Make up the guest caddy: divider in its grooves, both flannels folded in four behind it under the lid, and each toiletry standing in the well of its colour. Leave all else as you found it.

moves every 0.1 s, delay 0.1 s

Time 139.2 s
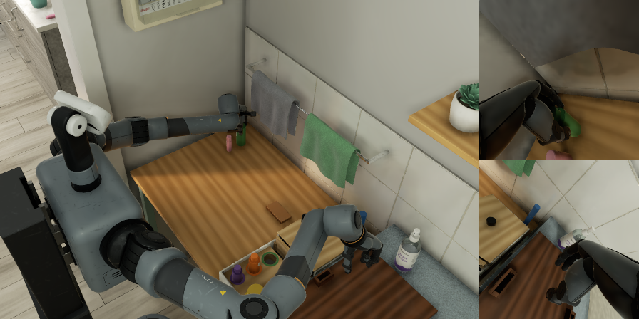C545 R578779427496597475584517552047t517515624i526578625m506579624r487540566e507718352 L502821612508600500484501401035t517480623i526429625m506428625r487460567e414765544

L500500499i500503500m500499500
Lt501493499i500502499m500504499r500500499
Lt501485498i500504499m500507499r500500497
L500500500t501489498i500503499m500506498
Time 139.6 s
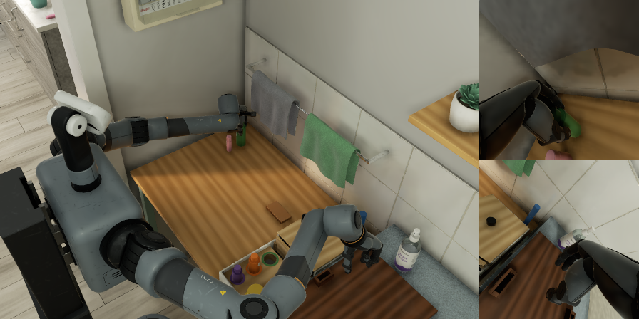C545 R578779426496597475584517552047t517515624i526578625m506579624r487540566e507718352 L502821612508600500484501401034t517481623i525432625m506429625r487460566e414765544

L500498499t501489498i500505499m500506498r500500497e498497503
L501487496t501489498m500507498r500500497
L501474491t501488498r500500497
L502465477500501500500t501486497i500506498r500500497
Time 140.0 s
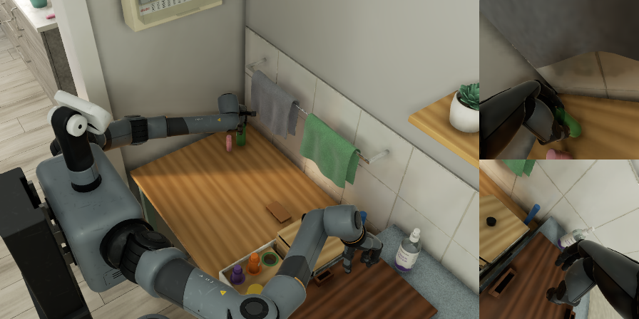C545 R578780427496597475584517552047t517515624i526578625m506579624r487540566e507718352 L502819611508600500484501401032t517479623i525431625m506430625r487460562e413764545

L503463465500502500500t501485497i499507498m500508497r500500497
L504469455500506500500t501484496m500509497
L505478450500510501500r500499498
L507487447499514501500e487504501
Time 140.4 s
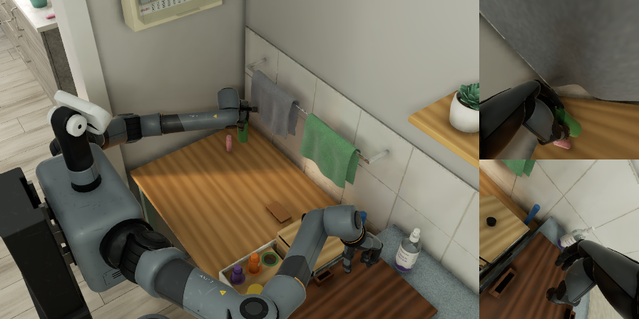C545 R578779426496597475584517552047t517515624i526578625m506579624r487540566e507718352 L503805597508600500480502402031t517478623i525432624m506430625r487460559e407765547

L507493446499517500500r500499499e488504501
L507495445500519500500e490506499
L507496444500520501500r500499499e494506498
L508495444499520501500e497504498
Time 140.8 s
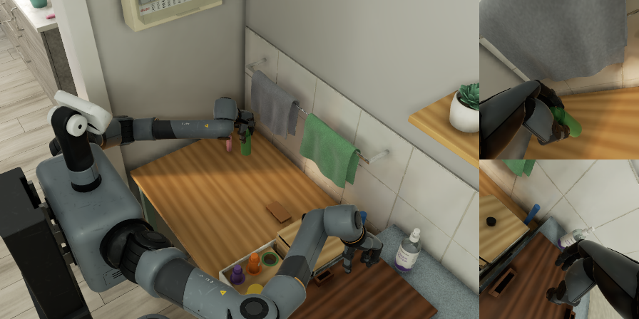C545 R578779427496597475584517552047t517515624i526578625m506579624r487540566e507718352 L506801574508600498458502409031t517478623i525432624m506430625r487459557e402767547

L508496444499519500500e500504497
L508495445500519500500e502504497
L507496445500519500500e505503497
L508495444499519500500
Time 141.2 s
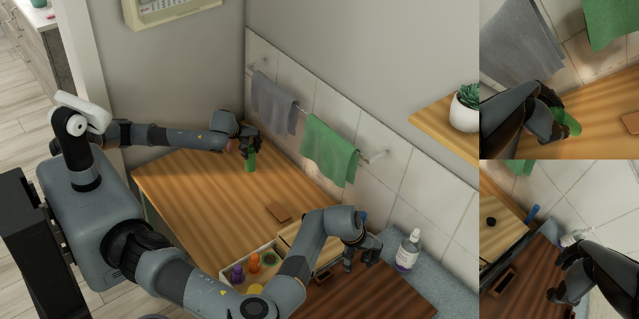C545 R578779426496597475584517552047t517515624i526578625m506579624r487540566e507718352 L510799550506600496433502425031t517478623i525432624m506430625r486458557e401769546

L508496444499519501500
L508497445500519501500
L508498445500519500500
L508498446499519500500
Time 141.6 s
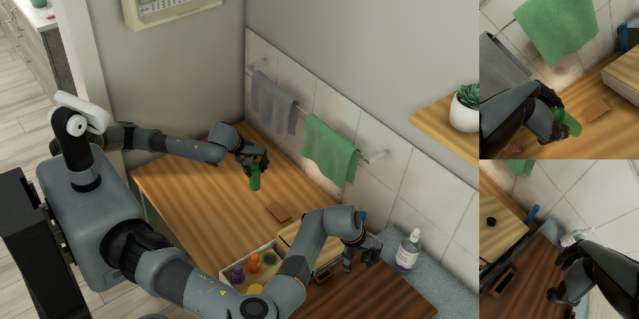C545 R578779427496597475584517552047t517515624i526578625m506579624r487540566e507718352 L513797526504600495415501447031t517478623i525432624m506430625r486458557e406771543

L508498447499518500500e518499493
L509499447500518500500
L509499447500519500500
L509499447499519500500
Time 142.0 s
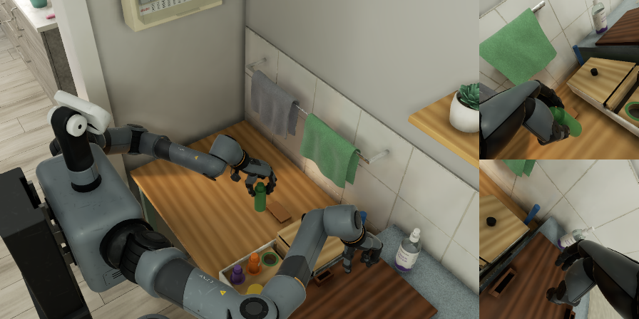C545 R578779427496597475584517552047t517515624i526578625m506579624r487540566e507718352 L517797502503600493404501473031t517478623i525432624m506430625r486458557e414771540

L509499447499519500500
L509499447500519500500
L509499448500519499500
L508504453499517499500
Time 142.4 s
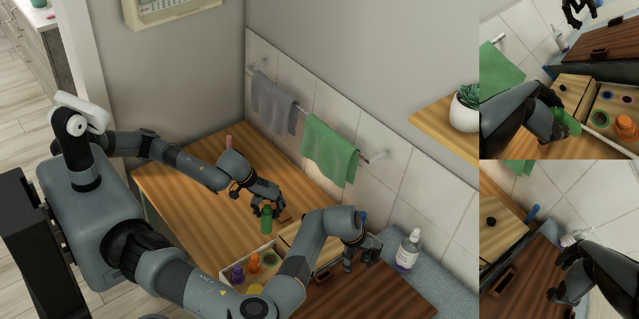C545 R578779427496597475584517552047t517515624i526578625m506579624r487540566e507718352 L521796479500600493400500502031t517478623i525432624m506430625r486458557e424771534

L506510461499515500500
L503516481500509500500
L500520500500503500500
L499515506e494503503
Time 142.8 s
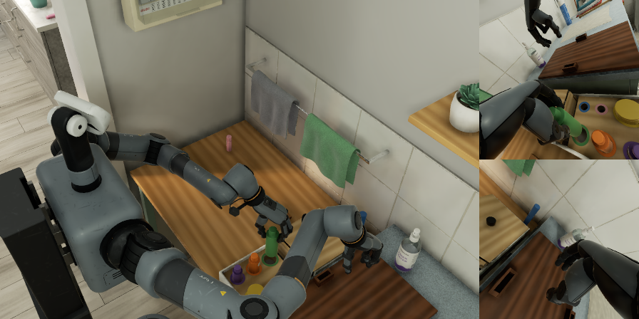C545 R578779426496597475584517552047t517515624i526578625m506579624r487540566e507718352 L524800463499600493403501523031t517478623i525432624m506430625r486458557e431770527

L499506503e497500503
L500501501
hold
hold
